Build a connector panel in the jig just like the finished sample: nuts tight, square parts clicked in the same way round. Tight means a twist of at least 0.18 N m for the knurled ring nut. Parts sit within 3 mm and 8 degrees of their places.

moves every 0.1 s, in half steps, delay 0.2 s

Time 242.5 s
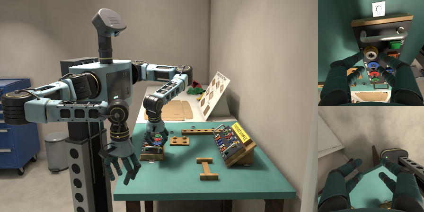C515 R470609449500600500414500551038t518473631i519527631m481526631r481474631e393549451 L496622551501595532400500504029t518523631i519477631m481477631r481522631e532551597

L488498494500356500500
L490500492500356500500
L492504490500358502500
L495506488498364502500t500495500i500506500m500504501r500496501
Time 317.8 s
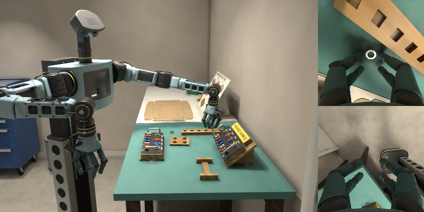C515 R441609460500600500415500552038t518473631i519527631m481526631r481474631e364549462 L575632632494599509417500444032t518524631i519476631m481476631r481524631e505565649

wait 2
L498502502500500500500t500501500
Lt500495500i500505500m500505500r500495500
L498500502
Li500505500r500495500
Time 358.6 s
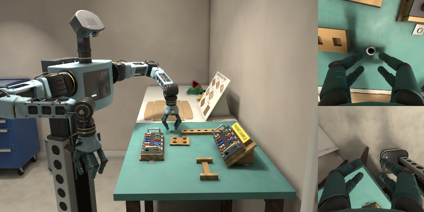C515 R441609460500600500415500552038t518473631i519527631m481526631r481474631e364549462 L516628624499599510400500493032t519524631i519476631m481476631r481524631e485551685

L498520500
L498522500
L498520500
L498514500
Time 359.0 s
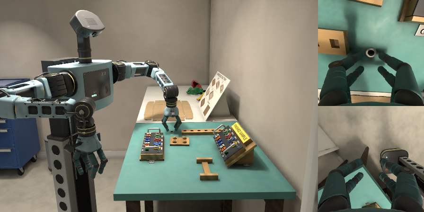C515 R441609460500600500415500552038t518473631i519527631m481526631r481474631e364549462 L516631623499599510400500493032t519524631i519476631m481476631r481524631e486552684

L498510502
hold
hold
hold
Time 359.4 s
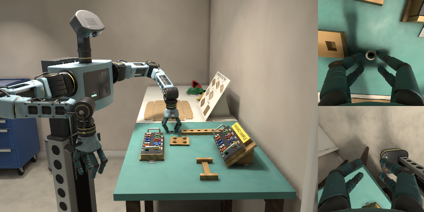C515 R441609460500600500415500552038t518473631i519527631m481526631r481474631e364549462 L516633623499599510400500493032t519524631i519476631m481476631r481524631e487552684

Lt500501500
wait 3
L500500502t500496500i500504500m500505500r500495500
hold
Lm500505500r500495500
Lt500496500i500504500m500505500r500495500
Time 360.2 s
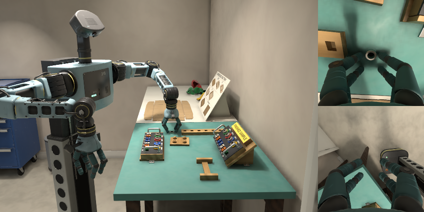C515 R441609460500600500415500552038t518473631i519527631m481526631r481474631e364549462 L516633623499600510400500493031t519524631i519476631m481476631r481524631e486552684

L498500502t500496500i500504500m500505500r500495500
Lt500496500i500504500m500505500r500495500
Lt500501500i500499500m500505500r500495500
Lt500501500m500505500r500495500
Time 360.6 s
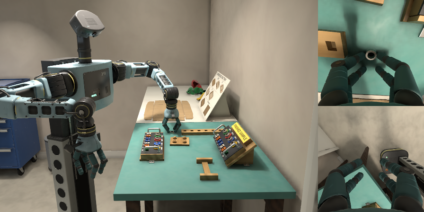C515 R441609460500600500415500552038t518473631i519527631m481526631r481474631e364549462 L516633623499600510400500493023t519519631i519480631m481482631r481517631e486552684

Lm500505500r500495500
Lm500505500r500495500
Lm500505500r500495500
Lm500505500r500495500
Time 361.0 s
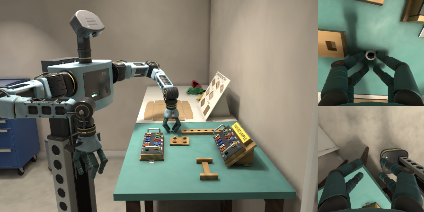C515 R441609460500600500415500552038t518473631i519527631m481526631r481474631e364549462 L516633623499599510400500493024t519519631i519480631m481488631r481512631e486552684

Lm500505500r500495500
Lt500497499i500505499m500504498r500496498
Lt500496499i500506499m500504498r500496498
L498494498500498500500
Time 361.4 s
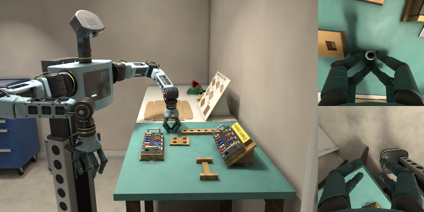C515 R441609460500600500415500552038t518473631i519527631m481526631r481474631e364549462 L516633623499599510400500493024t519519631i519479631m481493632r481507632e486552684

L494484494500494500500m500504498
L487466477500480500500
L476448459500464500500
L465430430500442500500e535484467
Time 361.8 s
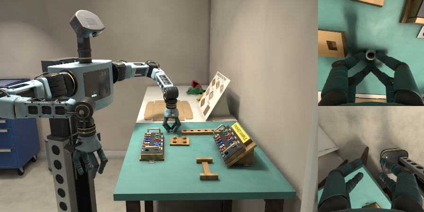C515 R441609460500600500415500552038t518473631i519527631m481526631r481474631e364549462 L516632623499599510400500491021t519518631i519481631m481494631r481507631e487552684

L454418410500424500500
L444418392500410500500
L441428381500402500500
L439448375500398502500
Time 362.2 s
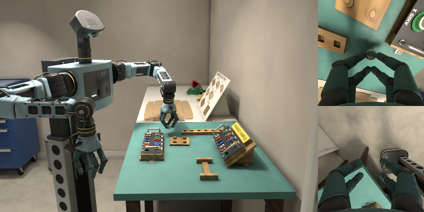C515 R441609460500600500415500552038t518473631i519527631m481526631r481474631e364549462 L510620611496600509409500459021t519518631i519481631m481494631r481507631e491550680

L439468373500396502500
L441484371498396502500
L441492369498396500500e547500388
L445498370498396500500e539500384
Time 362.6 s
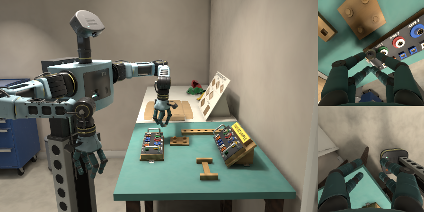C515 R441609460500600500415500552038t518473631i519527631m481526631r481474631e364549462 L501612591492599506445501416021t519518631i519481631m481494631r481507631e501549666

L449504372498400500500
L455510384496410500500
L462516402496424500500
L473522431496444500500
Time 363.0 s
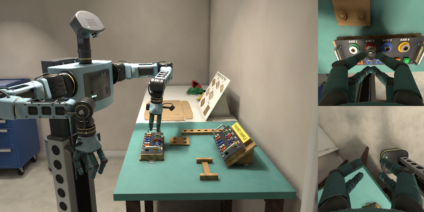C515 R441609459500600500415500552038t518473631i519527631m481526631r481474631e364550462 L492612570490599502499501400021t519518631i519481631m481494631r481507631e508549647

L482524455496462500500
L491522476
L496516490498490500500
L498512498
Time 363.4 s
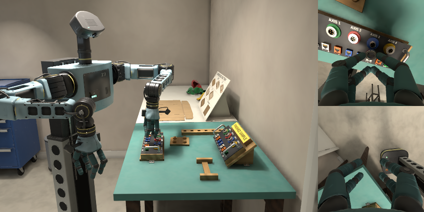C515 R441609459500600500415500552038t518473631i519527631m481526631r481474631e364550462 L488615558490600498530501405021t519518631i519481631m481494631r481507631e509551634

hold
hold
hold
hold
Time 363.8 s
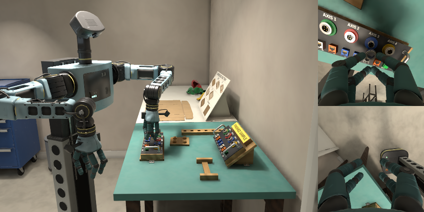C515 R441609459500600500415500552038t518473631i519527631m481526631r481474631e364550462 L488617557490599497533500405021t519518631i519481631m481494631r481507631e509552633

L508502506
L516504509
L522508509
L522510509
L514512507
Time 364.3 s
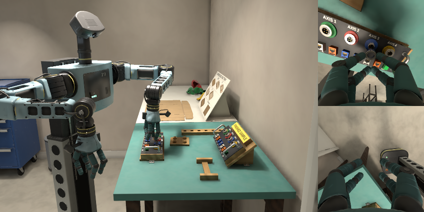C515 R441609459500600500415500552038t518473631i519527631m481526631r481474631e364550462 L489618558491599497533500405021t519518631i519481631m481494631r481507631e509552634

L508512504
L502514504
L500516502
L498514502
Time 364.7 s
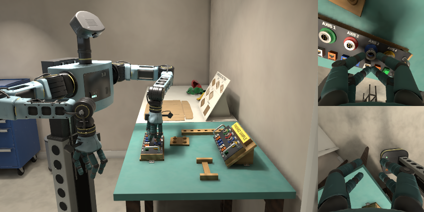C515 R441609459500600500415500552038t518473631i519527631m481526631r481474631e364550462 L492620558490599497533500405021t519518631i519481631m481494631r481507631e509553635

L500512502
hold
hold
hold
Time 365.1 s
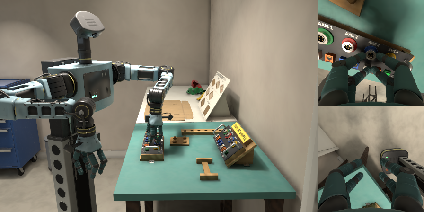C515 R441609459500600500415500552038t518473631i519527631m481526631r481474631e364550462 L492622558490599497533500405021t519518631i519481631m481494631r481507631e509554635

Lt500498500i500504499m500503499r500497499
Lt500499500i500501500m500501500r500499500
Lt500501500i500499500m500499500r500501500
Lt500503500i500497500m500497500r500503500
Lt500505500i500495500m500495500r500505500
Lt500508500i500493500m500485500r500515500
Lt500503500i500497500
Lt500499500i500501500m500488500
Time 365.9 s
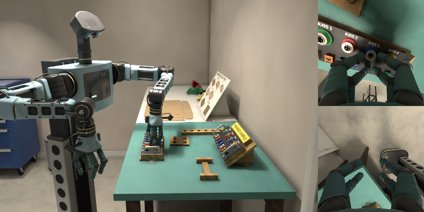C515 R441609459500600500415500552038t518473631i519527631m481526631r481474631e364550462 L492623558491599497533500405028t519522631i519477631m481490631r481510631e509555635

L498500504498500502500t500498500m500493500
L500500504496500512500i500502500m500497500
L502498504491500524500m500499500
L506498504489500534500
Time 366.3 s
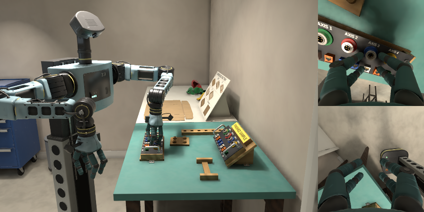C515 R441609459500600500415500552038t518473631i519527631m481526631r481474631e364550462 L492623558490599496533500405030t519523631i519477631m481477631r481522631e509555635

L506498504487494535500
L506496502489466526500
L504492498491432514500
L506494494496398504500
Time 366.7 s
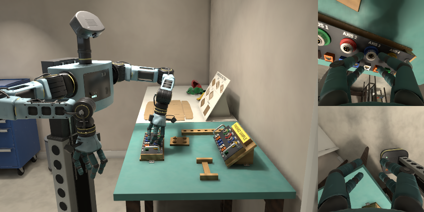C515 R441609459500600500415500552038t518473631i519527631m481526631r481474631e364550462 L492623558473596490534500406030t519523631i519477631m481476631r481523631e509557639

L508494492498376502500
L510498494500362500500
L512498495498358502500e495492526
L512502497498356500500
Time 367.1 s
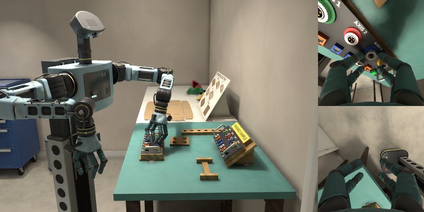C515 R441609459500600500415500552038t518473631i519527631m481526631r481474631e364550462 L494622557481595475579500439030t519523631i519477631m481476631r481523631e507558646

L514504501498358500500t500495500i500505500m500505500r500495500
L512504503498366500500
L512502504498382500500i500505500m500505500r500495500
L508500504498420500500i500501500m500502500r500499500
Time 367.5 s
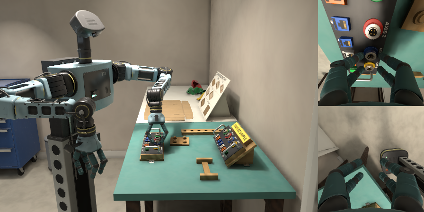C515 R441609459500600500415500552038t518473631i519527631m481526631r481474631e364549462 L497622556505595469599500514026t519521631i519479631m481478631r481521631e507558648

L504498502498462500500t500496499i500507498m500506498r500494498
L496500502498516500500t500491497i500516494m500514495r500486495
L492500500500564500500t500486494i500524489m500521490r500478490e499484516
L488500499500604500500i500523490m500517492r500483492
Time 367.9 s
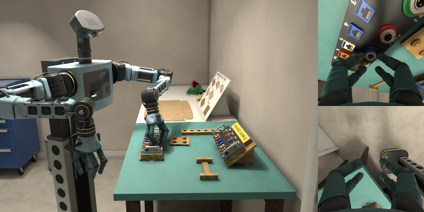C515 R441609459500600500415500552038t518473631i519527631m481526631r481474631e364549462 L498623557517595473585500553022t519518631i519480631m481483630r481516630e507561646

L486498501500628500500t500485495r500489495
L484498503498640500500t500487495i500522491m500508497r500492496
L484498505498644500500
L486498509498646500500t500487496i500521492r500493497
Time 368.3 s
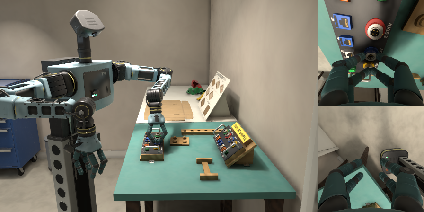C515 R441609459500600500415500552038t518473631i519527631m481526631r481474631e364549462 L496623556500595468600500500019t519517630i519482631m481494626r481505626e507558648

L488498511500646500500t500488496i500520492m500507497
L489498514500648500500i500519492m500506497r500494497
L491498516500648502500t500489496i500518493m500504498r500495498
L493498518500648502500t500490497i500517494m500503499r500496499
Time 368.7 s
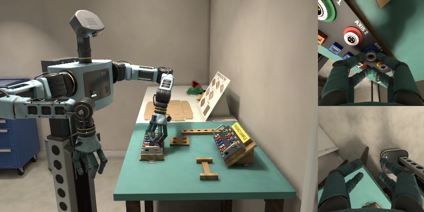C515 R441609459500600500415500552038t518473631i519527631m481526631r481474631e364549462 L493623557477595478568500427019t519517630i519482631m481494627r481506627e507558646

L497498520500646502500i500516494r500497499e505494428
L499498518498646500500t500491497i500515495m500502499e503490430
L503498518498646500500i500514495m500502499r500498499e501486432
L507500516500648500500t500491497i500513495m500501499r500499499
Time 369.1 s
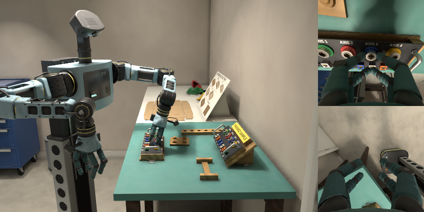C515 R441609459500600500415500552038t518473631i519527631m481526631r481474631e364549462 L492623560468595503492500400019t519518631i519482631m481493627r481506627e509558636

L509498516500648500500t500492498i500512496m500501500r500499500
L511498512502648500500
L514498511500646500500m500501500r500499500
L516500507500646498500
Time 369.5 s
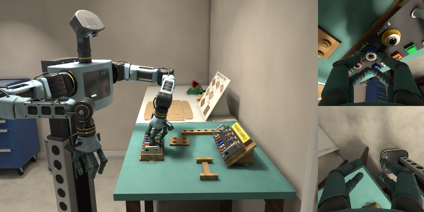C515 R441609459500600500415500552038t518473631i519527631m481526631r481474631e364549462 L494623563480595525421500439020t519518631i519482631m481492627r481507628e509556625

L516500505500646498500t500493498i500510497m500499500r500501500
L516500501502646498500i500509497
L514498497502646500500t500495498i500506498m500496501r500504501
L512500495502646500500t499494498i500508497m500498501r500502501
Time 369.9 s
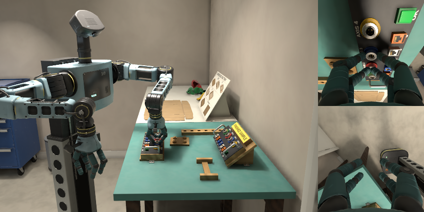C515 R441609459500600500415500552038t518473631i519527631m481526631r481474631e364549462 L497623564506595531401500516020t519518631i519482631m481492628r481507628e508553620

L510500492500646500500i500509497r500501500
L508498490500646500500t499491497i500514495m500505498r500495498
L506498488500644500500t500493498i500511496m500505498r500496498
L503498488500636498500t500498500i500504499m500501500r500499500
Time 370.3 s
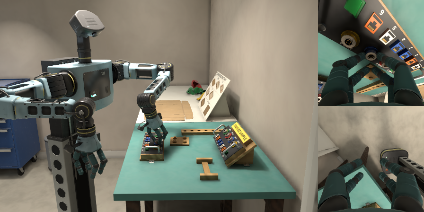C515 R441609459500600500415500552038t518473631i519527631m481526631r481474631e364549462 L499623562527595517445500584020t519518631i519482631m481490629r481509628e509549621

L498498490500618498500t500502500i500499500m500496501r500504501
L498498494500582498500t500504500i500497500m500494501r500506501
Lt500505500i500495500m500493501r500507501
hold
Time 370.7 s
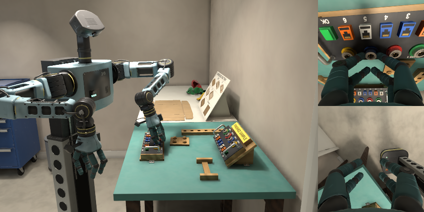C515 R441609459500600500415500552038t518473631i519527631m481526631r481474631e364549462 L500623559533594495516500599022t519519631i519480631m481491628r481508628e509545628

Lt500501500i500498500m500495501r500505501
Lm500494501r500507501
Lm500494502r500507502
L500498504500482502500m500494501r500506501
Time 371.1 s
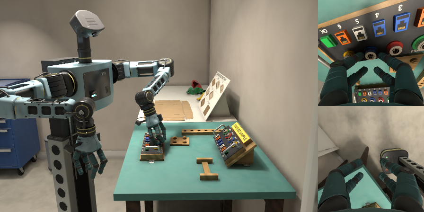C515 R441609459500600500415500552038t518473631i519527631m481526631r481474631e364549462 L500623559532594491528500596030t519523631i519477631m481484629r481515629e509544630

L500496508500448502500m500496501r500504501
L499494512500412500500r500503501
L497494514500382500500t500501500e496510452
L495496516500366500500e494518450
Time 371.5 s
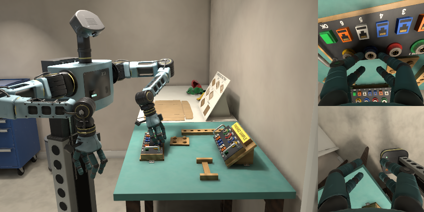C515 R441609460500600500415500552038t518473631i519527631m481526631r481474631e364549462 L500622559532595496513500599030t519523631i519477631m481478631r481521630e509544629

L491498516500358500500
L489500516500354500500
L487500515500354498500
L486498511500354498500
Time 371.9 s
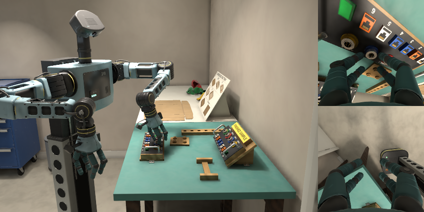C515 R441609459500600500415500552038t518473631i519527631m481526631r481474631e364549462 L499622562526595519442500581031t519523631i519477631m481478631r481523631e509547622

L484498507500354500500
L484500505500354500500
L484500501500354500500
L484500499500354500500
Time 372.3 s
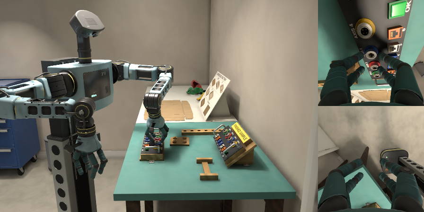C515 R441609459500600500415500552038t518473631i519527631m481526631r481474631e364549462 L497622564504595532401500512031t519524631i519477631m481478631r481523631e508552620

L486500495500354500500
L486500493500354500500e504512548
L490498490500354500500e504506558
L492498490500354500500
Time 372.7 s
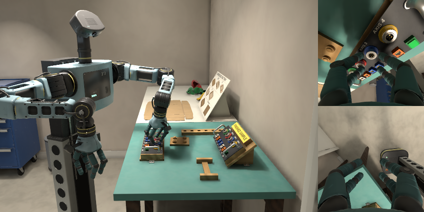C515 R441609459500600500415500552038t518473631i519527631m481526631r481474631e364549462 L494622563479595524424500435031t519524631i519477631m481478631r481523631e508556624

L495498488500354502500
L499498488498354502500
L503500486498354502500
L504500488498354502500
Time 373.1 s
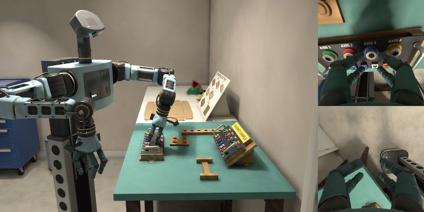C515 R441609459500600500415500552038t518473631i519527631m481526631r481474631e364549462 L492622560468595501496500400031t519524631i519477631m481478631r481523631e509557634

L506498488500354502500
L508498492500352502500
L512498495498352502500e494490536
L512500497498354500500e497494522
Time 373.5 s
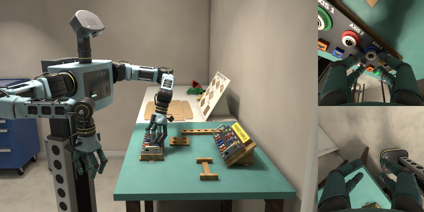C515 R441609459500600500415500552038t518473631i519527631m481526631r481474631e364549462 L493622557478595477571500429031t519524631i519477631m481477631r481523631e508557644

L514502499498354500500
L512504501498360502500t500495500i500506500m500504500r500495500
L512504503498370500500
L510500504498398500500t500495500i500506500m500504500r500495500
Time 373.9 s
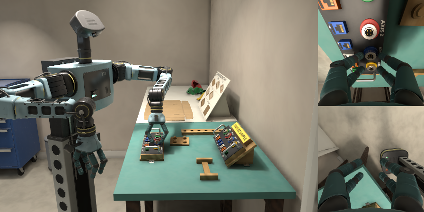C515 R441609459500600500415500552038t518473631i519527631m481526631r481474631e364549462 L496622556502595468600499504031t519523631i519477631m481478631r481523631e507557649

L506500504498436500500t500496500i500501499m500504500r500496500
L502498502498488500500t500497499i500508498m500505499r500494498
L494500500500542500500t500491496i500516493m500513495r500486494e500490510
L490500500500586500500t500488495i500522491m500517493r500482492
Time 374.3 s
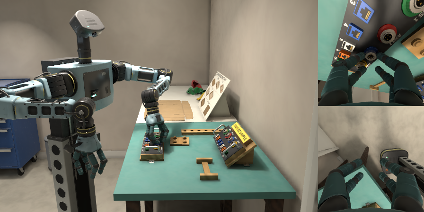C515 R441609459500600500415500552038t518473631i519527631m481526631r481474631e364549462 L498623557517595473584500554022t519518631i519480632m481482631r481517631e507560645

L486500499500618500500i500520492m500514494r500486494
L486498503498634500500t500487495i500522491m500510496r500491496
L484498505498642500500i500521492m500507497r500493497
L486498507498646500500t500488496
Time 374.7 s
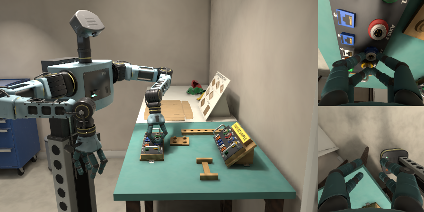C515 R441609459500600500415500552038t518473631i519527631m481526631r481474631e364549462 L496623556503595468600500510019t519517630i519482631m481493627r481505626e507558648

L486498511500646500500i500520492m500506497r500494497e507494466
L487498513500648500500t500489497i500519493m500505498r500495498e510492454
L489498516500648502500i500518493r500496498
L493498518500648502500t500490497i500517494m500504499r500496499
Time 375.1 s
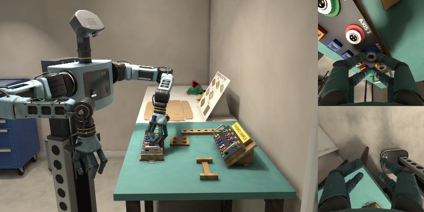C515 R441609459500600500415500552038t518473631i519527631m481526631r481474631e364549462 L493623557479595476576500434019t519518630i519483631m481493627r481505627e507557647

L495498518500648502500i500516494m500503499r500497499
L499500518500646500500t500491497i500514495m500501499r500499500
L503500518500646500500t500492498i500512496m500500499r500500499
L505500518500646500500t500493498i500511496m500499500r500501500
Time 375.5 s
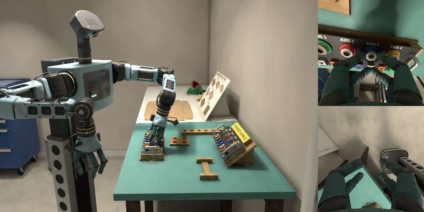C515 R441609459500600500415500552038t518473631i519527631m481526631r481474631e364549462 L492623560468595500502500400019t519518631i519483631m481493628r481506627e509557637

L507500516500648500500
L509500514500648500500
L514500511500648500500t500492497m500501500
L514500509502646500500e496476460
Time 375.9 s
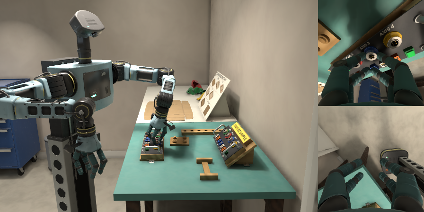C515 R441609459500600500415500552038t518473631i519527631m481526631r481474631e364549462 L493623563478595523428500431019t519519631i519483631m481492628r481507627e509556627

L516500505502646500500
L514500501502646500500t500490497i500513495m500502499r500498499
L514500499500646500500i500515495m500503499r500496499
L514500495500646500500t499490496m500504498
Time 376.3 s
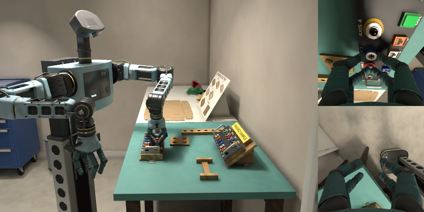C515 R441609459500600500415500552038t518473631i519527631m481526631r481474631e364549462 L496623564502595532400500506019t519518631i519483631m481492628r481507627e508553620

L512500493500646500500t499490497
L508500490502646500500m500503499
L506500488502646500500
L504500488502640500500t500495499i500507498m500501500r500499500
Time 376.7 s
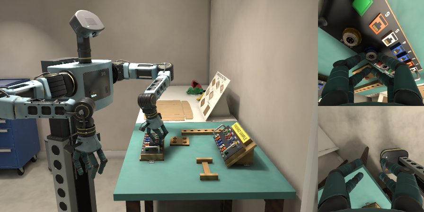C515 R441609459500600500415500552038t518473631i519527631m481526631r481474631e364549462 L499623562525595520437501577019t519518631i519483631m481493627r481506627e508549620

L500500490500630500500t500500499i500500499m500500499r500501500
L498500492500602498500t500502500i500498500m500498500r500502500
L498500496500562498500t500504500i500496500m500496500r500504500
Lt500505500m500495500r500505500
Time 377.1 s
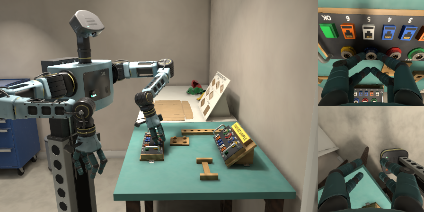C515 R441609459500600500415500552038t518473631i519527631m481526631r481474631e364549462 L500623559532595497509500600021t519519631i519481631m481492628r481507628e509545627

Li500497500r500504500
Lt500500499m500498500
Lt500499500m500496501r500506501
L500498504500494500500m500493502r500508502
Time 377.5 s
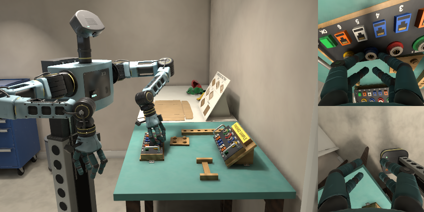C515 R441609459500600500415500552038t518473631i519527631m481526631r481474631e364549462 L500623559532594491528500596030t519524631i519478631m481487628r481511628e509543630

L502494506500466502500t500500501m500492503r500509503
L500492510500430502500m500493503r500507503
L499494514500396500500r500505502
L497496516500372500500m500497501
